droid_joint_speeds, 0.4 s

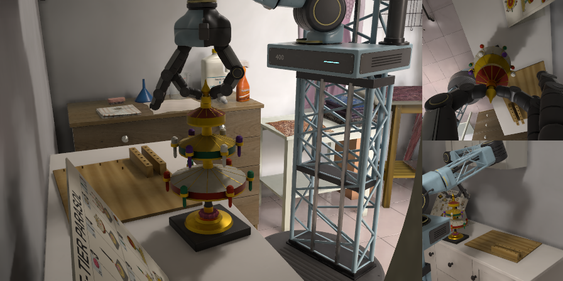R joints 29 70 84 100 -71 81 107, 696 219 1111, -1 0 -100, 78 -62 -1, 14, tips 0 -22 157, 30 100 175, 0 15 160, -30 99 175. Torso joints 638. Base. Camera 1204 899 1283, -58 -76 -30, -79 61 -2

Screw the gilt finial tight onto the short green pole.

[0.00, -0.16, -0.14, 0.03, 0.12, -0.19, 1.48, 1.00, 0.000, 0.000, 0.000, 0.000, 0.000, 0.000, 0.000, 0.000, 0.000, 0.000, 0.000, 0.000, -0.001, 0.000, 0.000, 0.000]
